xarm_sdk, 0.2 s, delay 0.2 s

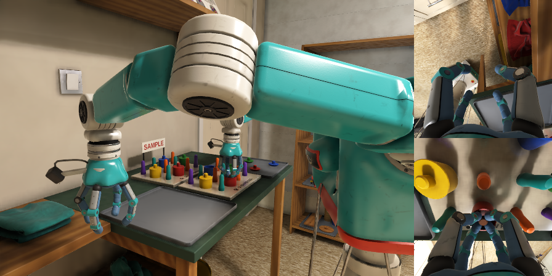R 397 -291 56, 0 0 -100, -89 -45 0, 12, tips 0 -12 123, 13 0 122, 0 13 122, -13 0 122. L 576 245 111, 0 0 -100, 99 13 0, 60, tips 0 37 123, 37 0 123, 0 -37 123, -37 0 123. Base. Camera 274 709 363, 21 -96 -16, -98 -21 1
right.set_servo_cartesian([396.7, -291.0, 56.0, -179.9, -0.2, -63.2])
right.set_gripper_position(83)
right.move_thumb(0.0, -12.5, 122.6)
right.move_index(13.2, 0.0, 122.2)
right.move_middle(0.0, 13.3, 122.3)
right.move_ring(-12.6, 0.0, 122.1)
left.set_servo_cartesian([575.6, 244.6, 111.3, 179.8, -0.2, 97.6])
left.set_gripper_position(403)
left.move_thumb(0.0, 36.6, 123.2)
left.move_index(36.6, 0.0, 122.9)
left.move_middle(0.0, -36.6, 123.1)
left.move_ring(-36.6, 0.0, 123.2)
base.move(0.0, 0.0, 0.0)

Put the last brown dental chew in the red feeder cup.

right.set_servo_cartesian([396.7, -290.6, 56.6, -179.8, -0.2, -63.2])
right.set_gripper_position(152)
right.move_thumb(0.0, -18.1, 122.6)
right.move_index(17.6, 0.0, 122.5)
right.move_middle(0.0, 19.4, 122.2)
right.move_ring(-18.5, 0.0, 122.2)
left.set_servo_cartesian([575.7, 244.5, 111.4, 179.7, -0.3, 97.6])
left.set_gripper_position(404)
left.move_thumb(0.0, 37.3, 123.3)
left.move_index(37.3, 0.0, 123.2)
left.move_middle(0.0, -36.7, 123.0)
left.move_ring(-36.7, 0.0, 123.1)
